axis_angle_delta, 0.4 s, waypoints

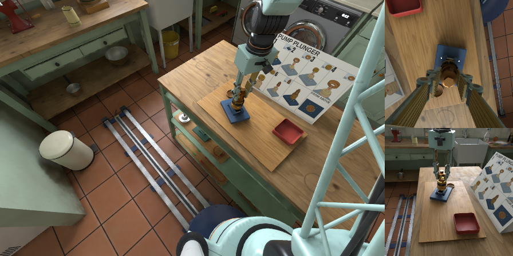R 624 223 972, 0 0 -100, -68 74 0, 40. Camera 41 235 1578, 46 19 -87, 38 -93 0

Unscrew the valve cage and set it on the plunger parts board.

position: 0.1 0.1 0.0; rotation: 0.00 0.00 1.00 37.9; gripper: 2.8
